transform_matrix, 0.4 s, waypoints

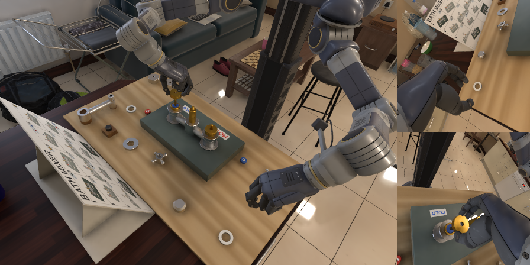R 467 -84 180, -2 0 -100, -77 64 2, 34, tips 15 22 124, 24 71 125, 6 72 125, -10 43 56, -22 42 51. L 595 362 189, 1 0 -100, -71 71 0, 35, tips 15 -22 125, 24 -72 126, 7 -72 126, -10 -40 66, -22 -40 59. Base. Camera 938 414 713, -53 -43 -73, -68 72 7
right matrix: -0.641 -0.768 -0.017 0.467 -0.768 0.641 0.004 -0.084 0.008 0.016 -1.000 0.180; gripper: 0.034; thumb: 0.015 0.022 0.124; index: 0.024 0.071 0.125; middle: 0.006 0.072 0.125; ring: -0.010 0.043 0.056; little: -0.022 0.042 0.051
left matrix: -0.708 -0.706 0.007 0.595 -0.706 0.708 0.001 0.362 -0.006 -0.004 -1.000 0.189; gripper: 0.035; thumb: 0.015 -0.022 0.125; index: 0.024 -0.072 0.126; middle: 0.007 -0.072 0.126; ring: -0.010 -0.040 0.066; little: -0.022 -0.040 0.059
base: 0.000 0.000 0.000

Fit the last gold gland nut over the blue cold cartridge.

right matrix: -0.641 -0.768 0.000 0.468 -0.767 0.641 0.020 -0.085 -0.016 0.013 -1.000 0.169; gripper: 0.020; thumb: 0.016 0.039 0.120; index: 0.023 0.062 0.123; middle: 0.006 0.063 0.122; little: -0.021 0.041 0.052
left matrix: -0.708 -0.707 0.007 0.595 -0.707 0.708 0.000 0.363 -0.005 -0.004 -1.000 0.188; thumb: 0.015 -0.021 0.125; little: -0.021 -0.040 0.059
